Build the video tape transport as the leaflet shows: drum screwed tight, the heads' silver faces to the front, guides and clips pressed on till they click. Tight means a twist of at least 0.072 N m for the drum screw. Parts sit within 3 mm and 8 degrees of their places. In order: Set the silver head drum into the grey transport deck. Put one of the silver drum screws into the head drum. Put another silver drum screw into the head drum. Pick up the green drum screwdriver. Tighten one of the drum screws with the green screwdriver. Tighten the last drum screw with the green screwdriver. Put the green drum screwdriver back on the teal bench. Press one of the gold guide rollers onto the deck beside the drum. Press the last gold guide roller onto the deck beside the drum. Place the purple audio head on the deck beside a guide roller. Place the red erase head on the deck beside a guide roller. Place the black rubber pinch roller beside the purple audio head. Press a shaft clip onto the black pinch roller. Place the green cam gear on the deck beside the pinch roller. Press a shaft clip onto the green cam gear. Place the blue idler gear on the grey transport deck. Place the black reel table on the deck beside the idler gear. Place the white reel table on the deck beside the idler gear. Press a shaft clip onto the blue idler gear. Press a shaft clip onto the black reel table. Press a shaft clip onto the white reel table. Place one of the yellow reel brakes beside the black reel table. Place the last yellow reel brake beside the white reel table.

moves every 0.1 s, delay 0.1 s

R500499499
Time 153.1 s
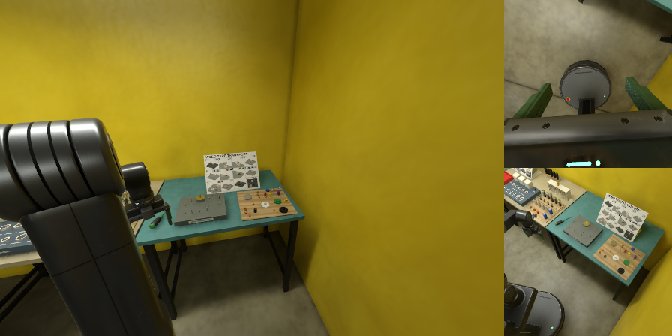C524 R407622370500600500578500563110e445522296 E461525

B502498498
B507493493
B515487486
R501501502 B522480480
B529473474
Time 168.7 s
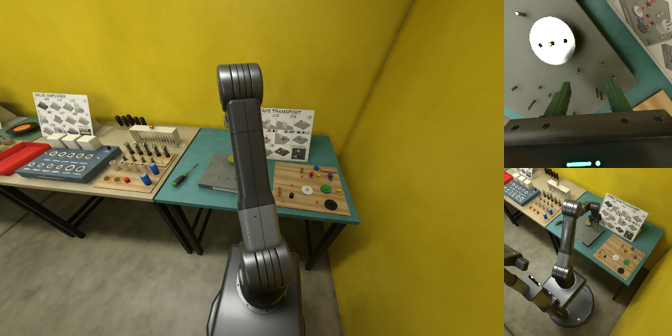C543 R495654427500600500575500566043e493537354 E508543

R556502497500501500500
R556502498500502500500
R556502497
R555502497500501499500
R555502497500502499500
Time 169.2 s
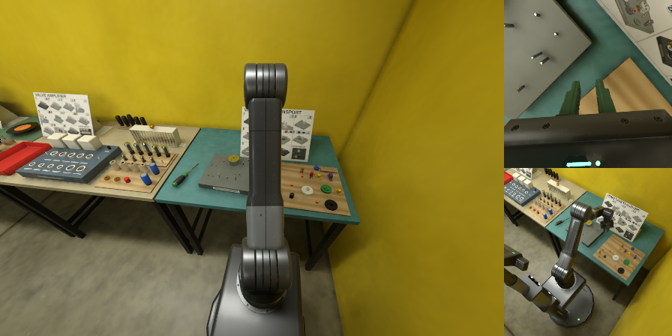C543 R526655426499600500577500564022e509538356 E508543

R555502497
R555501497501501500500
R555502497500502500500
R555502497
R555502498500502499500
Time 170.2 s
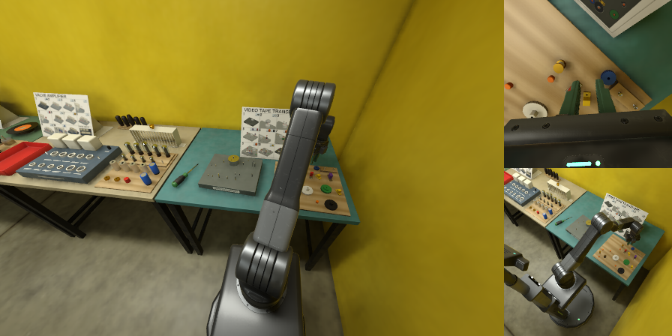C543 R587658424499600500581501559022e541549361 E508543

R535509497501501499500
R520512498
R508508500
hold
hold
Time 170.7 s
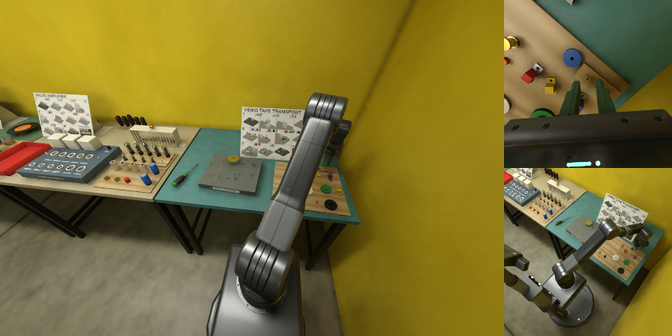C543 R604663423500600500581500558022e551557362 E508543

hold
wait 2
R498499499
R497498500
R497498500
hold
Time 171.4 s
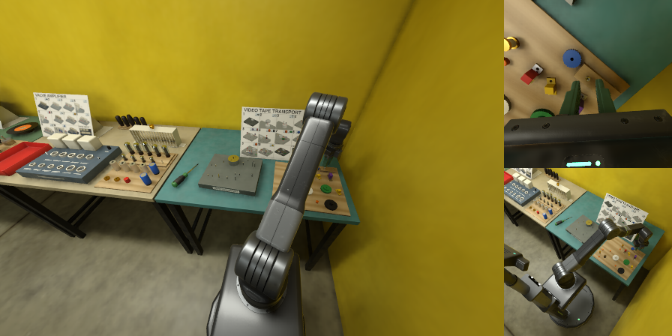C543 R603663423500600500581500558022e550557362 E508543

hold
R499504499
R500510499
R500512499
R499510499
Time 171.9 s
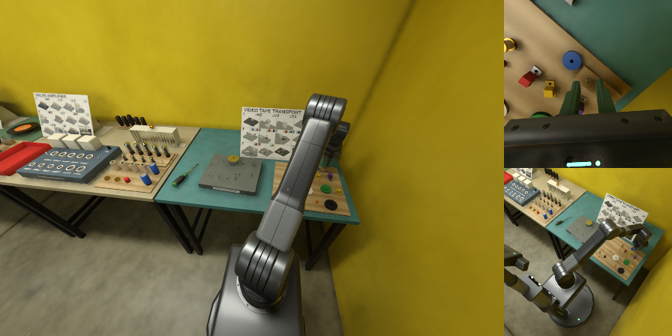C543 R603666423500600500581500558022e551558363 E508543

R499507499
R499505499
hold
hold
R499499500500500500478
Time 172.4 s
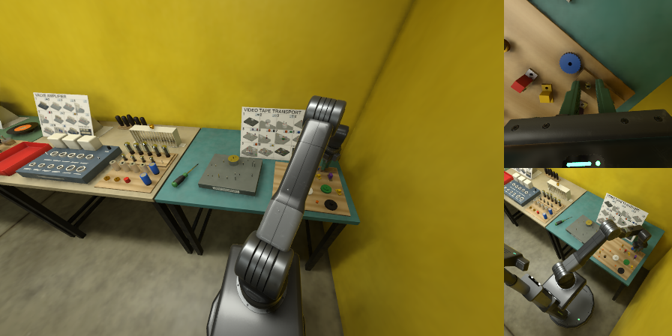C543 R603669423500600500581500558022e551560364 E508543

hold
hold
hold
hold
hold
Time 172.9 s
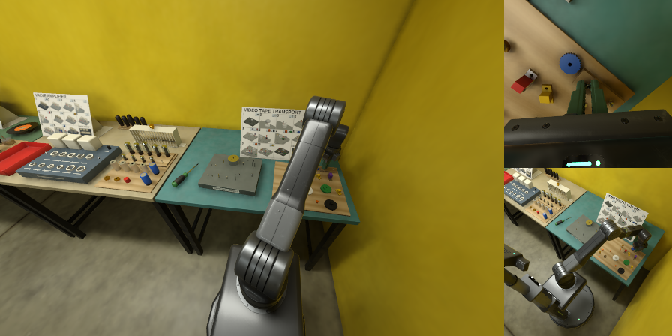C543 R603669423500600500581500558008e551560364 E508543

R499499499
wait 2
R499492499
R496484499500499500500
R481479500500494500500
R463478500500488500500
R451482501500484500500
R446487501500483500500
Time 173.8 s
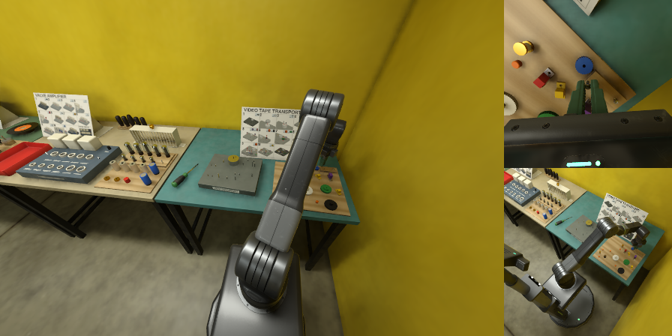C543 R595661423500600500576500565008e545553362 E508543

R445491501499483500500
R445491501500483500500
R445491501500483500500
R445491500500483500500
R444491500500484501500
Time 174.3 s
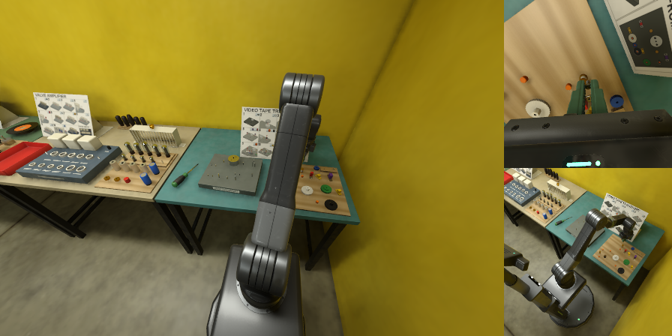C543 R566656425501600500550500586008e529543359 E508543

R445491501500484501500
R445492501500483500500
R445492501500483500500
R445491501500483501500
R446490501500483501500
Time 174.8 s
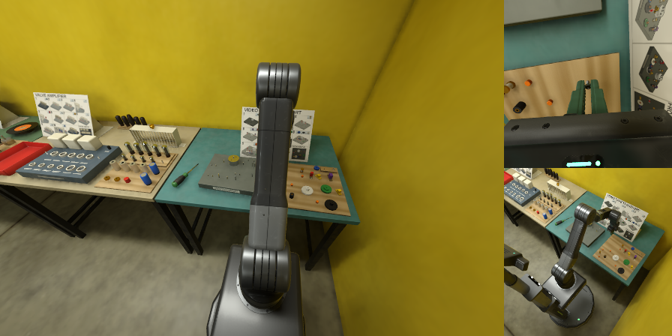C543 R535652426501600500521500598008e513537355 E508543

R446491500500483500500
R445492500500483500500
R445491501500483501500
R446491501500484501500
R446492501500484500500
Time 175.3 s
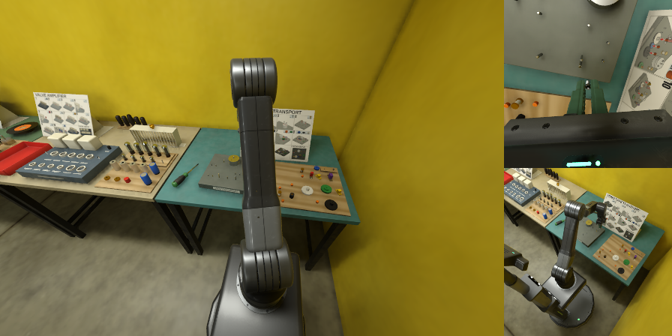C543 R505647427500600500488500599008e499534351 E508543

R446492501500483500500
R447495501500483501500
R452500500500485501500
R470510500500490501500
R488518500
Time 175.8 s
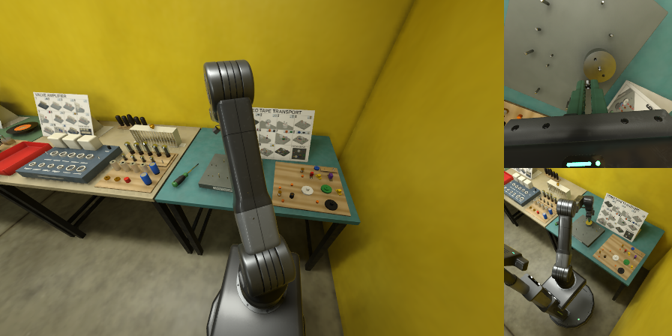C543 R476644428500600500458500591008e485535350 E508543

R498513499500499501500
R501504499
hold
R501499499
hold
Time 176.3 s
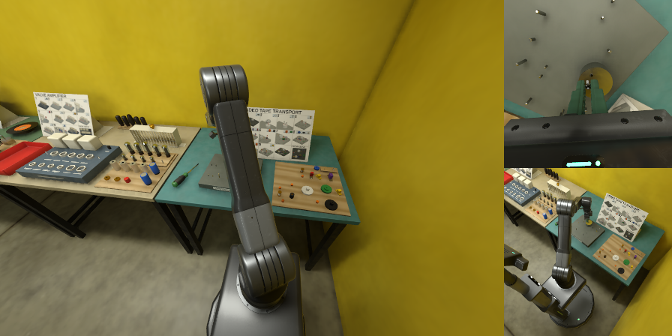C543 R473650428500600500454500589008e483538353 E508543

hold
R502499498
hold
R502499499
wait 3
R506502502
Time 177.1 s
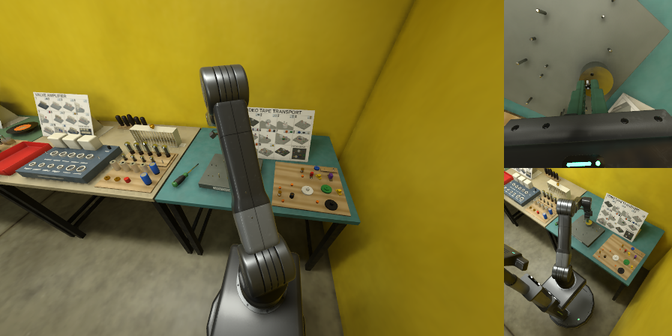C543 R473650428500600500454500589008e483538352 E508543

R511504505
R513505507
R512504507
R507502503
R503500500
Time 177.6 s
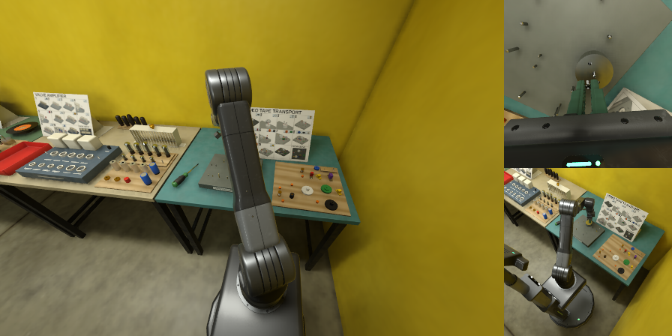C543 R478652431499600500454500589008e485540355 E508543

R501499499501500499500
hold
R501500499500500500500
R501500499
R501503499
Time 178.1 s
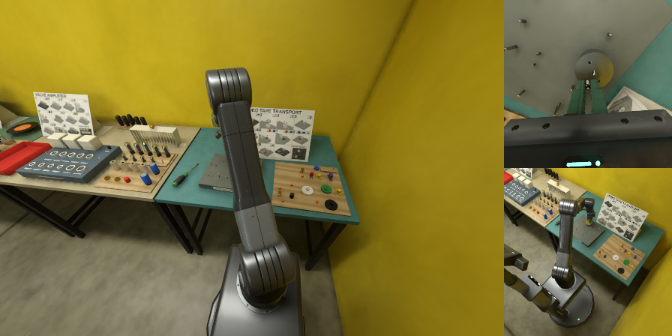C543 R479652431500600500454500589008e485540356 E508543

R501505499
hold
R501503499
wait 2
R501498499
R501494499
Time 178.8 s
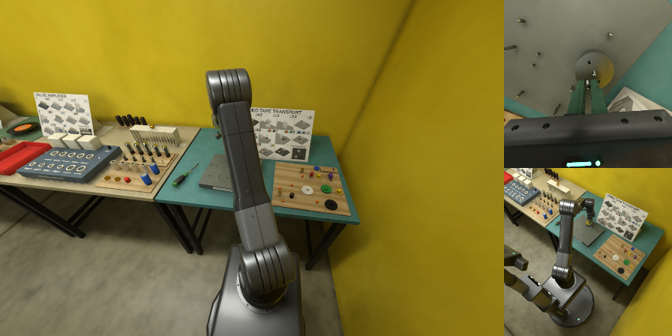C543 R479653432500600500454500589008e485540356 E508543

R500494498
R500496498
hold
hold
hold
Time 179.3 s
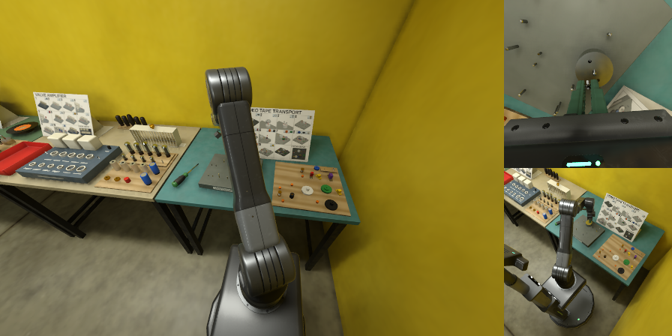C543 R479652431500600500454500589008e485540355 E508543

R501501499
R501502499
R501504499
R501505499
hold
R500502499
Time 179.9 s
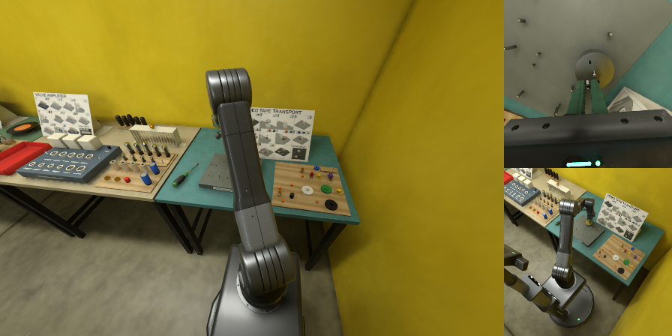C543 R479653431500600500454500589008e485540356 E508543

hold
hold
R500497499500500501500
R500493499
R501493499
hold
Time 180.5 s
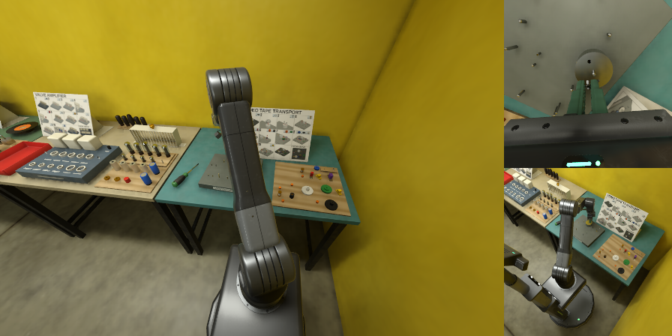C543 R479652431499600500454500589008e486540355 E508543

hold
hold
R499500503
R498501507
R497501508
R498501507
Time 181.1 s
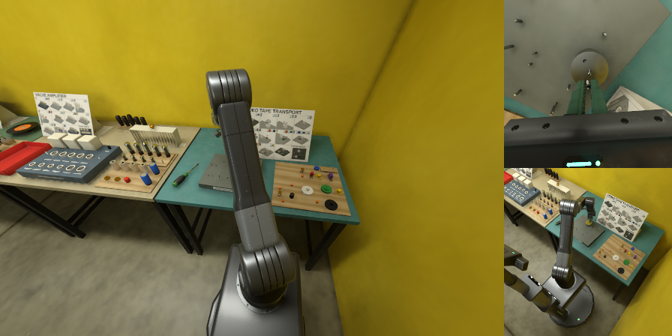C543 R478652433499600500454500589008e485541357 E508543

R499500505
R500501501
R501503499
R501504499
R501503499
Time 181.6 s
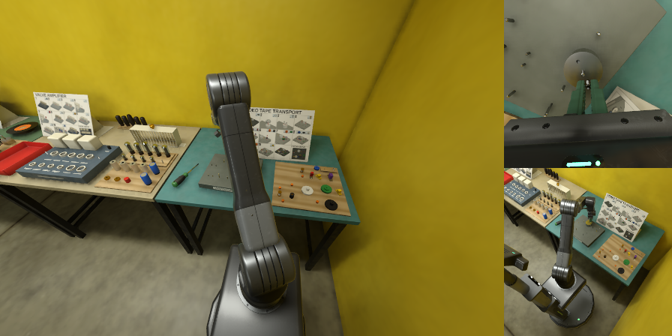C543 R477653435499600500454500589008e485543358 E508543

hold
hold
hold
R500501499
R501504499
R502503497
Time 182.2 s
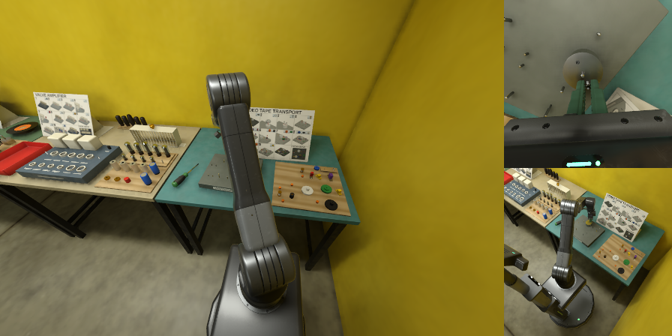C543 R477655435499600500454500589008e485543359 E508543

R503500496
R503499496
R503499496
R503499495
R502499494
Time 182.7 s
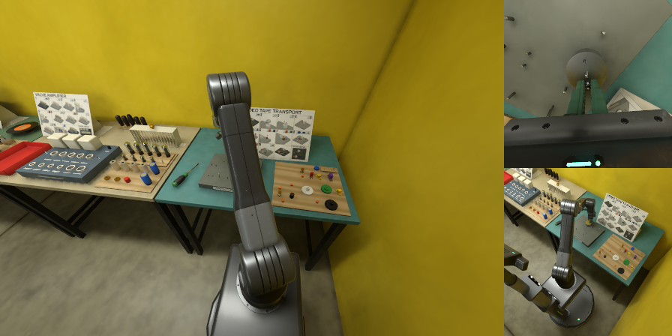C543 R478655434499600500454500589008e485543358 E508543

R501499494
R501499495
R501499495
R501499495
hold
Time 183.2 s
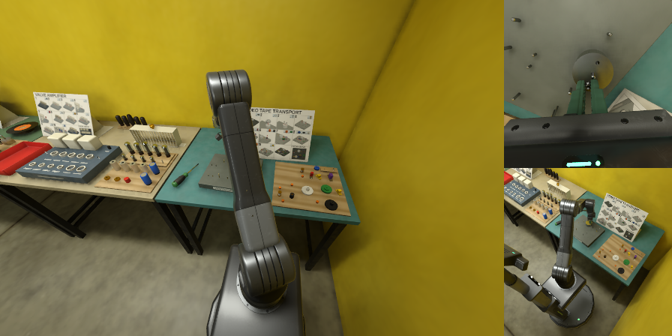C543 R479655431499600500454500589008e485541357 E508543

R500500498
R500501499
R501502499
R501502499
R501502499
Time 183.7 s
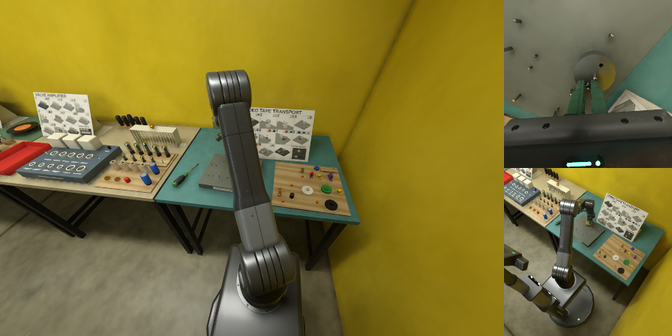C543 R479656431499600500454500589008e485541357 E508543

hold
hold
R501500499500518500500
R501500499500536500500
R501500499500542500500
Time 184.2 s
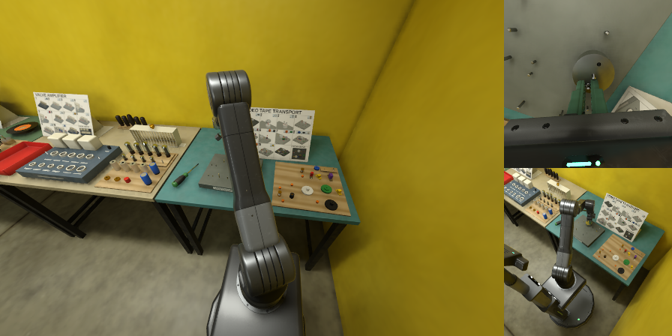C543 R479657431499600500472500596008e485542357 E508543

R501500499500542500500
R501500499500542500500
R501500499500542500500
R501500499500542500500
R501500499499540500500
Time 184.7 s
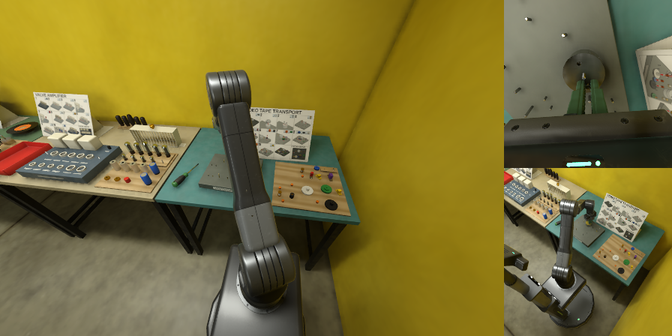C543 R479657431500600501549500587008e485542357 E508543

R501500499499525500500
hold
hold
hold
R501500499501500500514
R501500499501500500510
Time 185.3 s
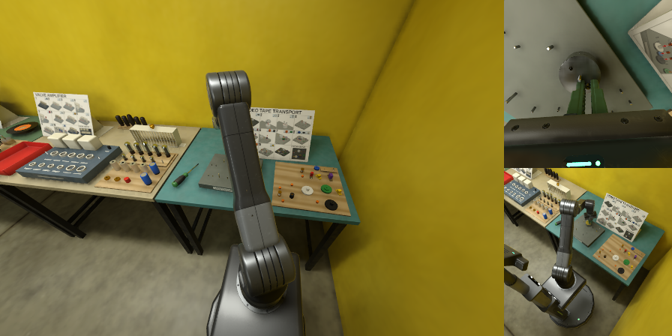C543 R479657431500600500573500569008e485542358 E508543

R501500499500500500500
hold
hold
R500499499
hold
hold
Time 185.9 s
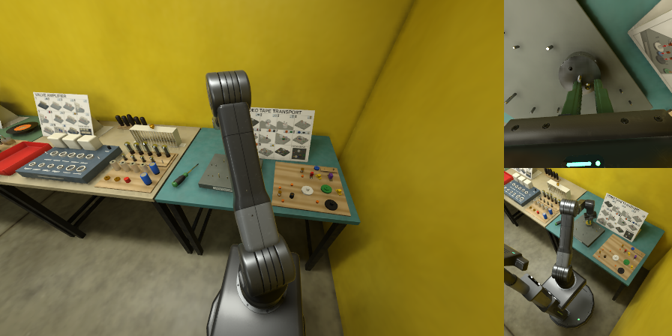C543 R479657431500600500573500569018e485542358 E508543

hold
R501492499
R503486498500502500500
R517483497500508500500
R532485497500515500504
R540492497500518500500
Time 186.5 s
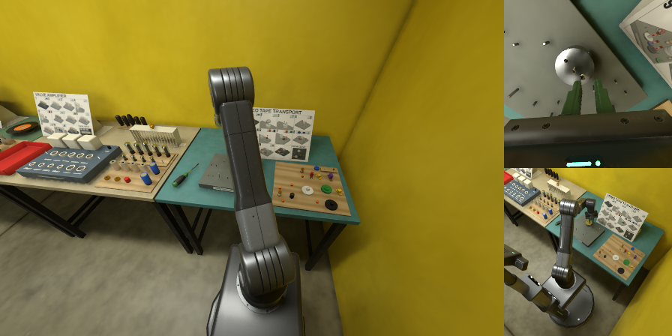C543 R484651431500600500578500562018e487539356 E508543

R543498496500519500500
R544502496500519500500
R545502496500519500500
R545502496500519500500
R544502496500519500500
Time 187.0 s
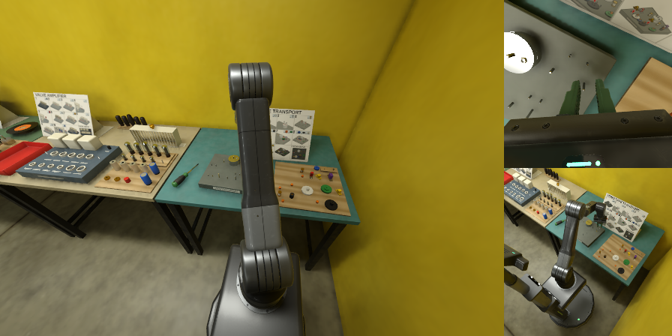C543 R507651429499600500595500530022e498537355 E508543

R544502496500519499500
R544503496500518499500
R543503496500518500500
R543502496500519500500
R544502496500519499500
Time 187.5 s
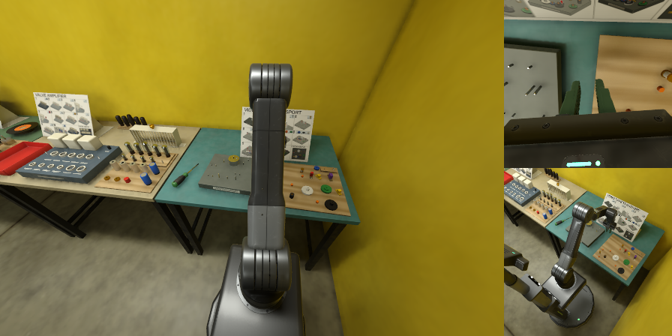C543 R531653427499600500600501495022e510538356 E508543

R544503496500519499500
R544503496500519500500
R544502496500519500500
R543502496500519499500
R543502496500518499500
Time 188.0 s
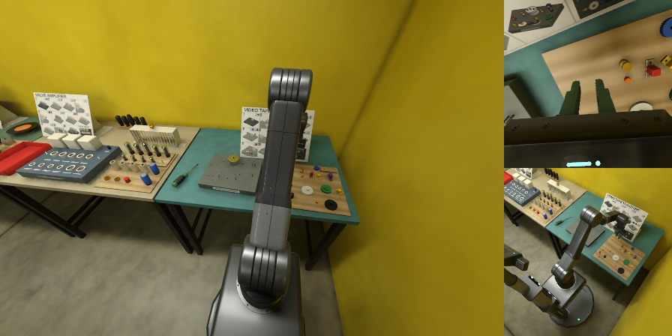C543 R556655425500600500591500459022e522540358 E508543

R543502496500518500500
R544502496500519500500
R543502496500519499500
R543502496500519499500
R543503496501519500500
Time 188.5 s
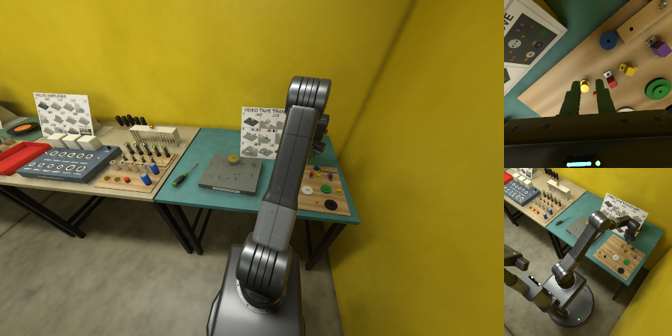C543 R580656424500600499571500429022e535546359 E508543

R543502496501519500500
R543502496500519500500
R543502496500518499500
R543503496500518499500
R540505496500518500500
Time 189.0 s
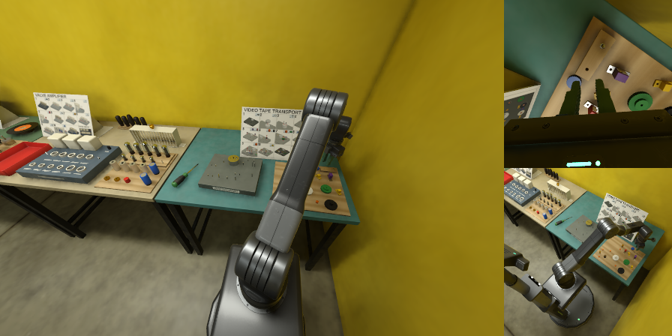C543 R604658422500600500541500409022e549554361 E508543

R530509498500514500500
R518512499500509499500
R508508499500504499500
hold
R499498499
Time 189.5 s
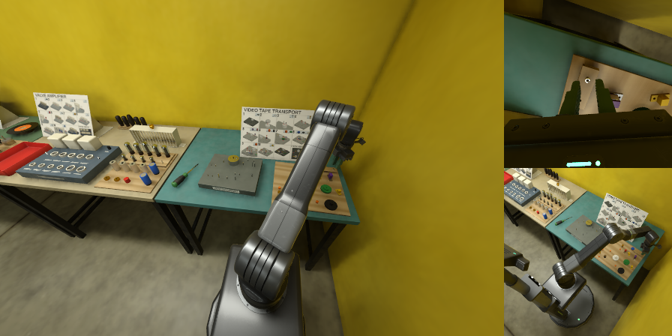C543 R616663421500600499523499403022e557562362 E508543

hold
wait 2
R498499500
hold
hold
R498499499
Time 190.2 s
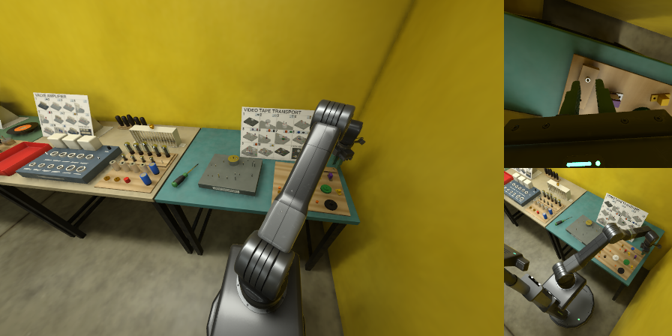C543 R616663421500600500523500403022e557562362 E508543

hold
hold
R499504499
R499509499
R499511499
